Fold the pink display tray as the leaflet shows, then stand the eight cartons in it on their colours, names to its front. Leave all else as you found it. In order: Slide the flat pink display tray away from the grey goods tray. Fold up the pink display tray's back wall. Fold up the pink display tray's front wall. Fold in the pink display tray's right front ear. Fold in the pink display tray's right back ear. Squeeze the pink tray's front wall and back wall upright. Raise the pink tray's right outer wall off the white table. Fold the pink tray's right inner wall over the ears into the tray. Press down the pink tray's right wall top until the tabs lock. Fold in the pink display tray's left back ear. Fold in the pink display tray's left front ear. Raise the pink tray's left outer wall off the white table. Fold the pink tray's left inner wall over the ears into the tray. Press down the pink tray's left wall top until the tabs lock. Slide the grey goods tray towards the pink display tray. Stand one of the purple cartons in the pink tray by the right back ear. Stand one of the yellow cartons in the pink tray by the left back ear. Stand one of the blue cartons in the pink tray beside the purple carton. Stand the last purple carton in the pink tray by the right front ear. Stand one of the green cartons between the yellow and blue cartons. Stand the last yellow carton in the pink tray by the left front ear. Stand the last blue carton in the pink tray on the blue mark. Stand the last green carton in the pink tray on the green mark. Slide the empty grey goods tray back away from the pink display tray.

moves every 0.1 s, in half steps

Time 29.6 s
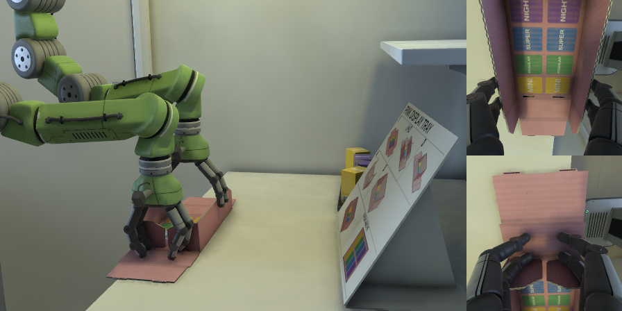C513 R464600492500600500403500523042t518470647i518528646m482531646r482470646e387531497 L475589539500600500403500523126t518576643i518424643m482424644r482575643e408532578

Ri500507502 L498500498t500505498i500498499m500498499r500502499
Rt500499500m500497501 Lt500507498i500496499m500496499r500505499
Lt500493504i500507504m500507504r500494504
Ri500508502m500497501 L500500500i500510506m500509505r500491506
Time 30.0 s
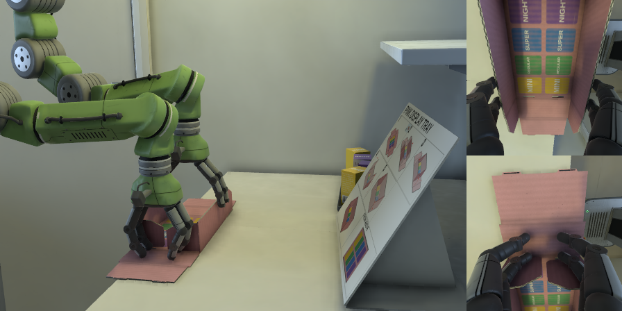C513 R464600492500600500403500524042t518470647i518528646m482531646r482470646e387531497 L474589538500600500403500524126t518578644i518422643m482423644r482578643e408532578

Rm500497501r500499501 L502500500m500509504r500488506
Ri500509502 L500502500500500500500t500494502i500510504m500508503r500489505
Lt500495502i500510504m500508503r500488504
R500500500500500500500 L500500500t500494502i500511504m500509503r500487504
Rm500496501 Lt500493503i500512505m500510504
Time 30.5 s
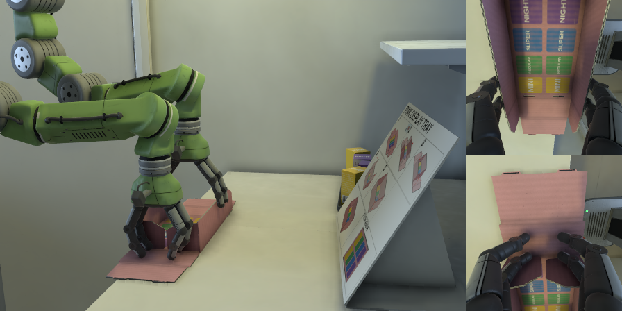C513 R464599492500600501403500524044t518470647i518529647m482530647r482470647e387531497 L475589538500600500403500524126t518575645i518424645m482425645r482575645e409532578

Ri500507501 Lt500492503i500513505m500511504r500486505
Ri500504500m500499500 Li500514505m500512504r500485505
Ri500503500m500500499 Lt500491503i500515504
Ri500502500 Lt500490503i500516505m500513505r500484505
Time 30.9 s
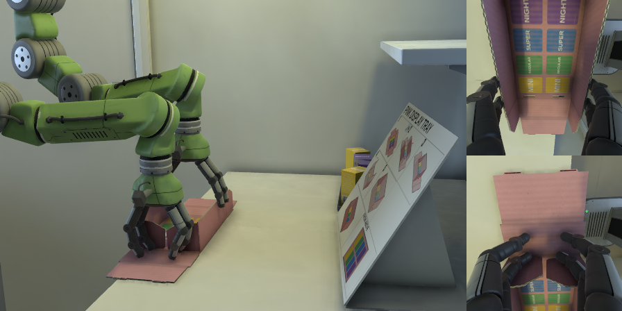C513 R464599492500600501403500524049t518470647i518534647m482527647r482469647e387531497 L475589538500600500403500524126t518574646i518424645m482425645r482575646e408532578

R494510500i500501500m500501499 L498502500i500517505m500514505r500483505
R492518498498502498500i500499500m500502500 L498504500t500489503i500518505m500515505r500482505
R490520498m500502500r500500499 Li500519505m500516505
Ri500498501m500502500 Lt500488503i500520505m500517505r500481505
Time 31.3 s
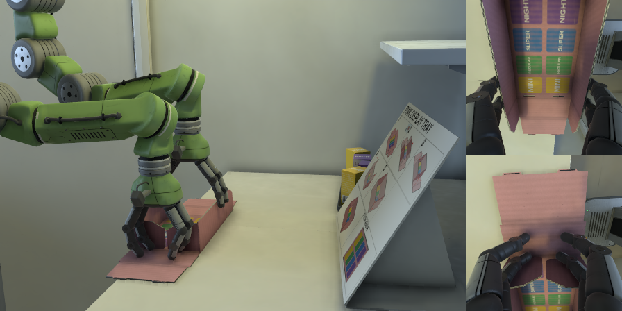C513 R464599492501600500403501524048t518470647i518534646m482527646r482469647e386531497 L475589538500600500403500524126t518574646i518424645m482425645r482574646e409532578

Ri500498501m500503500r500501500 Li500521505m500518505r500481505
Ri500498501m500504500r500502500 Lt500487504m500519505r500480505
R492516496i500497502m500505501 Li500522506m500519505r500479505
R486502484i500496502 Lt500486504i500523506m500520505r500478505
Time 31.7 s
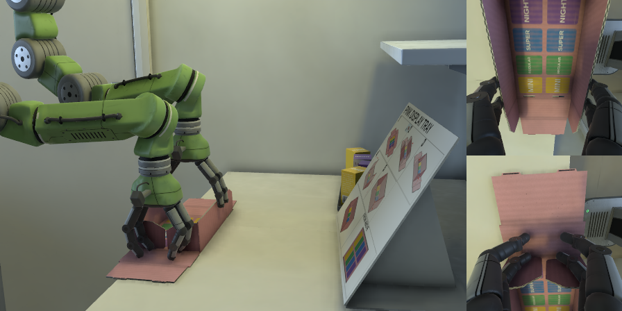C513 R464600492501600500403501525048t518470647i518533646m482528646r482469646e387531497 L475589538500600500403500524126t518574645i518425645m482425645r482574645e409532578

R477486468498504500500t500501500m500504501 Li500524506
R467474453498530500500i500498501 Lt500485504i500524506m500521505r500477505
R457470445500562500500i500499499m500499500 Li500525506m500521505r500476505
R453478449504580506500i500500499 L492502502t501484505i500526507m500522506r500475506
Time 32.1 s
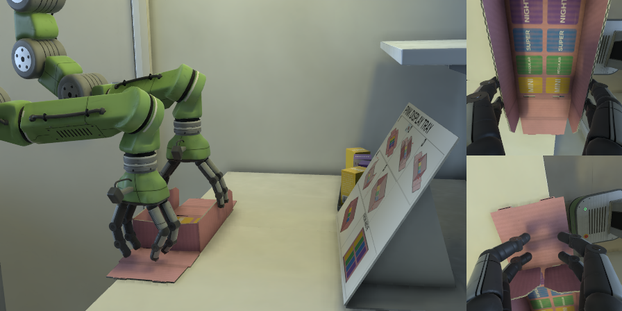C513 R457595483500600500411500546043t518470647i518529648m482532647r482470646e381532496 L475589538500600500403500524126t518574645i518425645m482426645r482574645e409532578

R457486457510586514500 L488502502m500523506r500475506
R461492467516588520500 Lt501484504i500528506r500474506
R466496473518588524500 Lt500483504i500529507m500525506
R466498477520586524500 Li500530507r500473507
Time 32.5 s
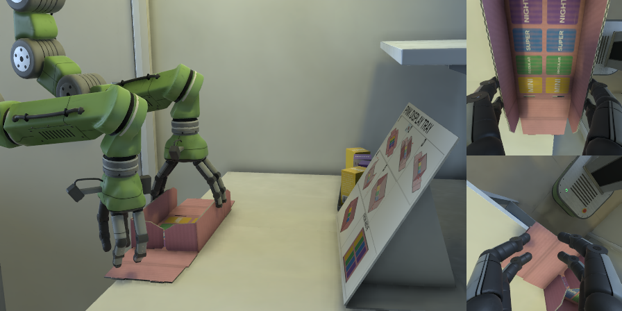C513 R448594476491599514458484589043t518471647i518530647m482531647r482470646e381531491 L474589538500600500403500524126t519573646i518425645m482425645r482574645e408533578

R466498477520586524500 Li500530507m500526507
R468500479520580522500 Lt500483505i500531507m500527507r500472507
R472508482518570520500 Lt500482505i500532507r500471507
R482530490516544512500 Lm500528507
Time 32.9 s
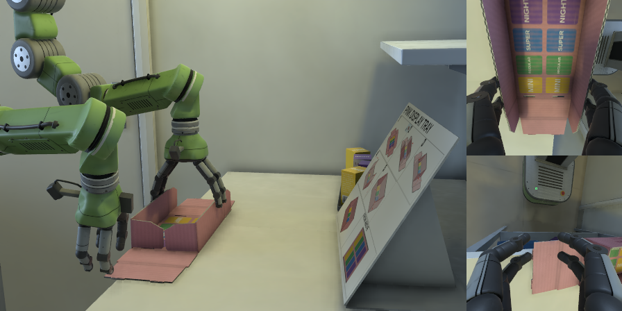C513 R442594472490593535519467593043t518471647i518530647m482531647r482470646e380533487 L474589538500600500403500524126t519574646i518425645m482426645r482574645e408533578

R494548502512520504500 Li500533507m500529507r500470507
R502540524506506500500 Lt500481505i500534507r500469507
R509516544e496506514 Li500535507m500530506
R509478548496498500500 Li500535507m500530506r500468506
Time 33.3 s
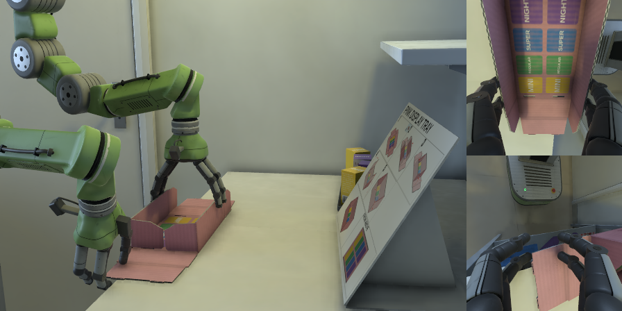C513 R442601476492591541528462588043t518471647i518530647m482531647r482470646e380536487 L474589538500600500403500524126t518574646i518426645m482426645r482574645e408532578

R505444544492498502500 Lt500480505i500536507m500531506r500467506
R507426540488498502500 Lm500531506
R507422542486496500500r500501500 Li500537507m500532506r500466506
R509428552486496500500 Lt500479505i500538507r500465506
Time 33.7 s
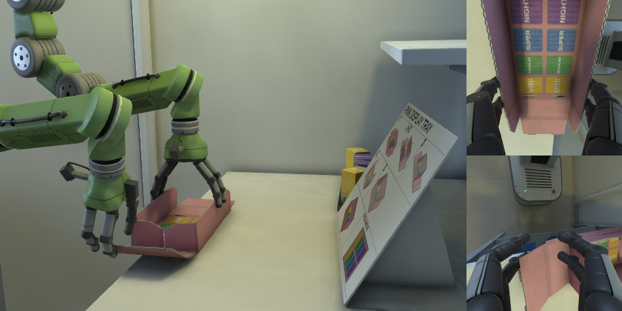C513 R444588484490594533527470592043t518471647i518530647m482531647r482468647e378532491 L474589538500600500403500524126t518574646i518426645m482426645r482574645e408532578

R511434562486496498500r500503500 Lm500533507
R513448570486496498500r500504500 Lt500479506i500539507m500534507r500464507
R513464574486498498500r500505500 Lt500478506i500540507r500463507
R513478574488498496500 Lm500535507
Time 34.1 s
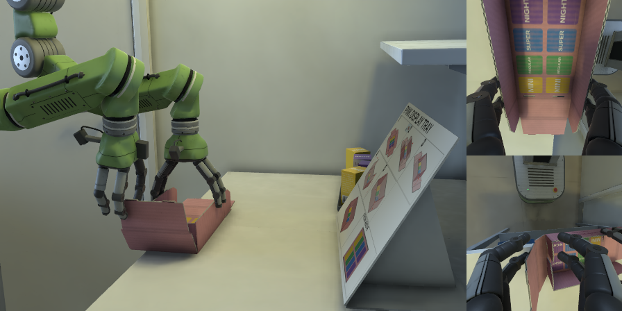C513 R447577498491597522525481595043t518471647i518530647m482531647r482468647e377529496 L474589538500600500403500524126t518574646i518426645m482426646r482574645e408532578

R513490572492498496500 Li500541507r500462507
R511498562494498498500r500504499 Lm500536506r500461506
R509500550496500498500 Li500542506
R502502514498500498500 Li500543506m500537506r500460506
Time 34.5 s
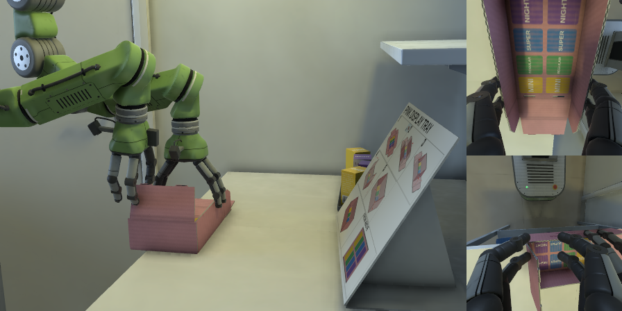C513 R449576511493598516524486596043t518471647i518530647m482531647r482468647e378531500 L474589538500600500403500524126t518574646i518426646m482427646r482574645e408532578

R496502474 Lr500459506
R489506440r500506499 Li500544506m500538506
R487510422500500502500 Lr500458506
R487516414e496490482 Lt501477506i500545506r500457506e500504500
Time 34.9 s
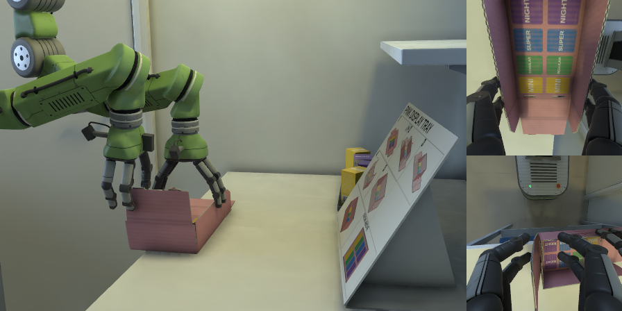C513 R448577501493598516523486596043t518471647i518530647m482531647r482472646e377530498 L474589538500600500403500524126t518574646i518426646m482427646r482574645e408532578

R491516414500500498500 Lm500539506
R497502414498500494500r500499500 Lr500456506
R501486414496500492500r500498501 Li500546506m500540506r500455506
R503472420496500492500r500497501
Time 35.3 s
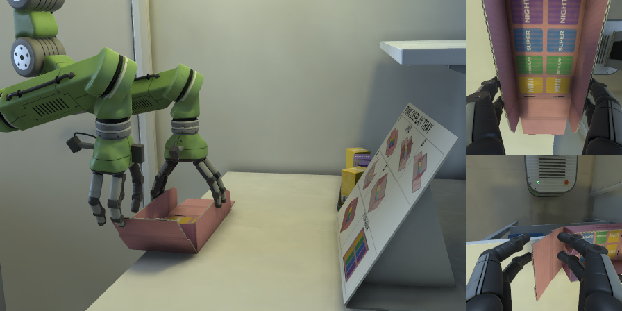C513 R447578482496599515523486596043t518471647i518530647m482531647r482472646e377529494 L474589538500600500403500524126t519574646i518426646m482427646r482574645e408532578

R505466426498500494500 Lm500541506
R505468440498500496500r500499500 Lt500477506r500454506
R503476458498500496500 Lm500542506
R502486480 Lr500453506
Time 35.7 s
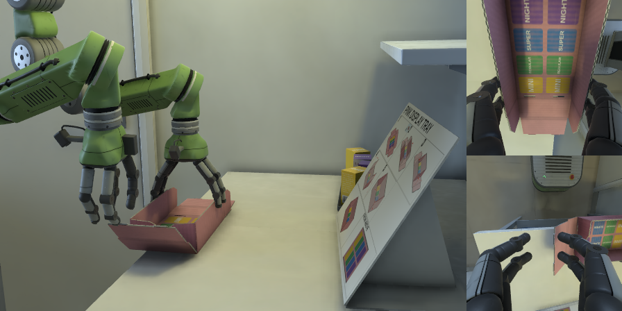C513 R448572469500599515522486596043t518471647i518530647m482531647r482470647e379526490 L474589538500600500403500524126t518574646i518426646m482427646r482574645e408533578

R500494494 Li500546505
Lm500543505
hold
L496504502
Lm500544505
R496498502
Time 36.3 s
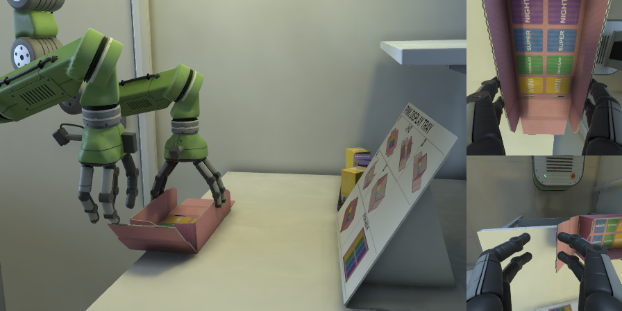C513 R448571468500599514522486596043t518471647i518530647m482531647r482470647e379525489 L474589538500600500403500524126t518575646i518427646m482427646r482574645e407533578

hold
R496498502
Lm500545505
R498498502
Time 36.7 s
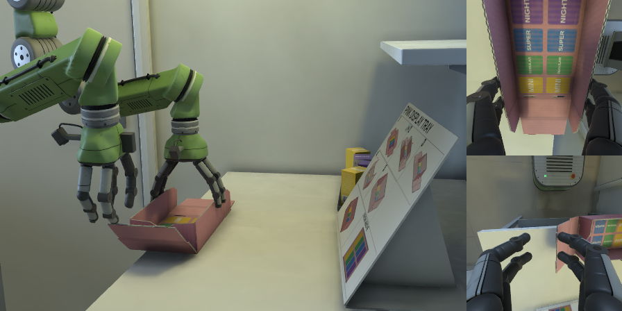C513 R448571468500599514522486596043t518471647i518530647m482531647r482470647e379525490 L474589538500600500403500524126t518575646i518427646m482427646r482574645e407533578

hold
R500502496
R506514478502500498500
R511530460502500496500
R513554450504500494500
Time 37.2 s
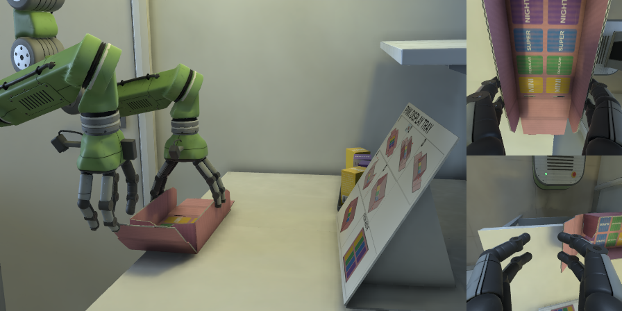C513 R449574463501599515522485596043t518471647i518530647m482531647r482470647e381527488 L474589538500600499403500524126t518575646i518427646m482427646r482574645e407533578

R511572454504500494500
R506586478
R502580512496500498500
R507540550492500498500
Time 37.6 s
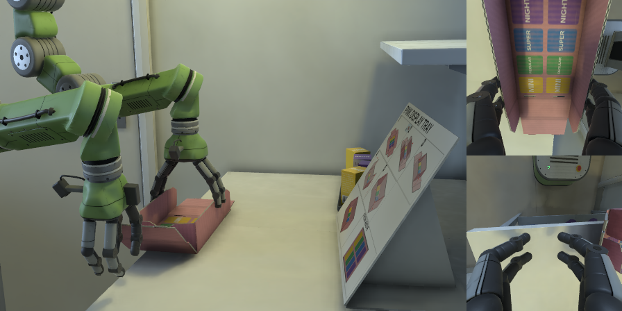C513 R452591458503599517522483596043t518471647i518530647m482531647r482470647e382533486 L474589538500600500403500524126t518575646i518427646m482427646r482575645e407533579

R511498578490500500500
R509474588484500502500
R509466586482500502500
R509464582484500498500
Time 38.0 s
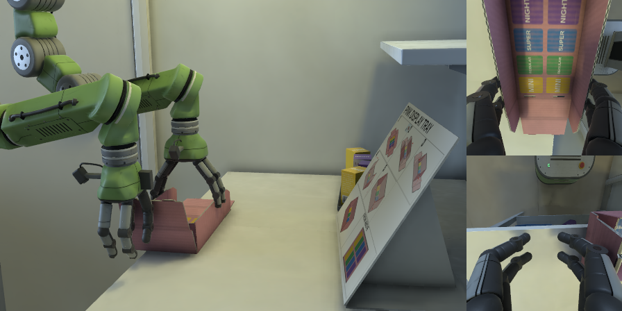C513 R454589473502600507522492597043t518471647i518530647m482530647r482470647e379535493 L474589538500600500403500524126t518575646i518427646m482427646r482575645e407533578

R507468582488500494500m500499500
R505476578498500492500
R507484572506500490500
R507496564516498488500t500499500e482504508 Le500504500
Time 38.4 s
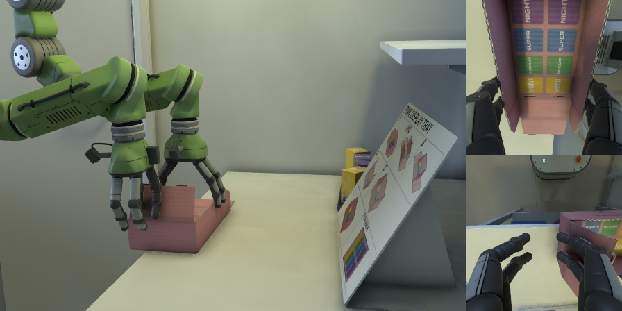C513 R456583490507600501522497598041t518471647i518528647m482529647r482470647e376535498 L474589538500600500403500524126t518575646i518427646m482427646r482575645e407533578

R505504560522498488500i500504500m500502500
R505512552526498488500i500508501
R505522544522496490500i500512503m500507501
R502532526i500514503
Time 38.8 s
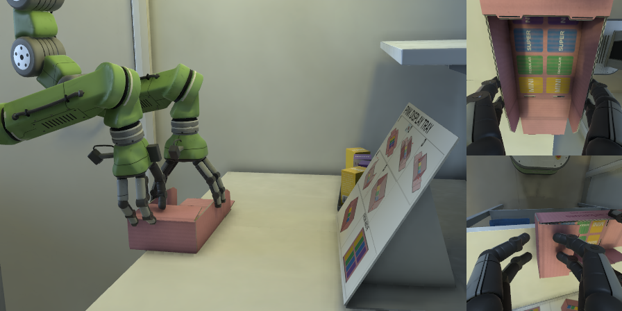C513 R458584503516597518519480596038t518470647i518523644m482529647r482470647e372537498 L474589539500600500403500524126t518575646i518427646m482427646r482575645e408533578

R500534510500500500500i500514503m500501500
R498524502
Ri500508502
R498510498i500503502
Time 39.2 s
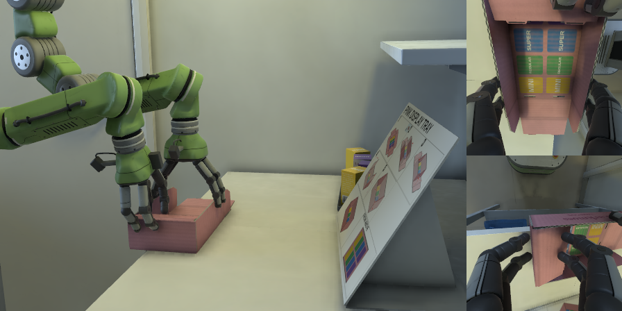C513 R458588504516597518519479596050t518470647i518536646m482531647r482470647e372539498 L474589539500600499403501524126t518575646i518427646m482427646r482575645e408533578

Lm500546505
R498510496t500504500i500498501m500496500r500504500
R498516496496500500500t500505500i500495500m500495500r500505500
R496522494494502500500t500505500m500495500r500505500
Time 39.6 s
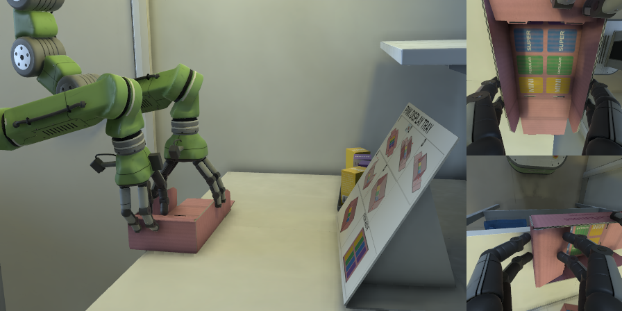C513 R458588504516597518519479596049t518473647i518537647m482529647r482473647e372539498 L474589539500600499403500524126t518575645i518427646m482427646r482575645e408533578

R496526492494502500500t500505500m500495500r500501500
R496528492494500502500t500506498i500490498m500490498r500509497
R496526492494500502500
R496526492494500502500
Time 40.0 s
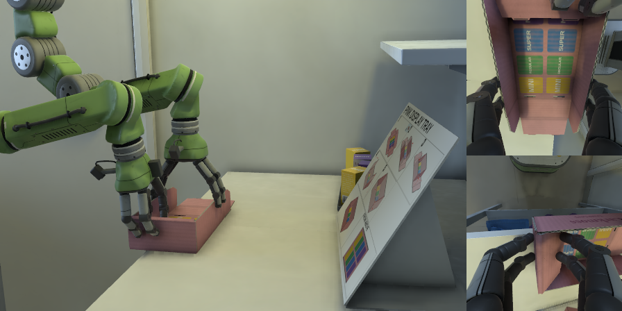C513 R458592503516597515519482596038t518478646i518532646m482527646r482478645e371540499 L474589539500600499403500524126t518576645i518427646m482427646r482575645e408533578

R496522490494500502500r500504499
R496518490494502504500
R494514490494502504500i500497500 Lt501475506
R494510490494500502500
